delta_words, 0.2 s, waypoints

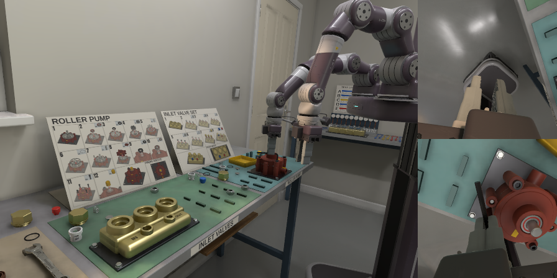R 284 262 1068, 1 100 1, 4 -1 100, 5. L 334 227 831, 0 100 1, -26 -1 96, 19. Base. Camera 378, 1 20 98, 100 -5 0

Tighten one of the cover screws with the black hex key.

R away 6 cw 9 close 5 L right 0 B500500500
